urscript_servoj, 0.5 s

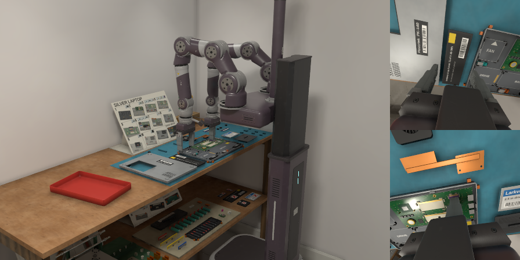R joints -14 49 34 95 -4 3 19, 377 -108 30, -1 -1 -100, -1 -100 1, 0. L joints 8 31 41 115 -2 -7 -6, 309 222 88, 1 0 -100, -1 -100 0, 80. Torso joints 812. Base. Camera -928 1764 785, 58 -76 -30, -80 -61 0
servoj([-0.2530, 0.8582, 0.5854, 1.6584, -0.0731, 0.0456, 0.3329]) # right
rq_move(255) # right
servoj([0.1365, 0.5464, 0.7099, 2.0019, -0.0391, -0.1272, -0.1103]) # left
rq_move(38) # left
set_torso([0.812])
set_base([0.000, 0.000, 0.0000])

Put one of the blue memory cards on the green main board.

servoj([-0.1064, 0.7540, 0.5575, 1.7280, -0.0190, 0.1096, 0.4224]) # right
rq_move(146) # right
servoj([0.1360, 0.5453, 0.7100, 2.0027, -0.0384, -0.1273, -0.1105]) # left
set_base([0.000, 0.000, -0.0003])
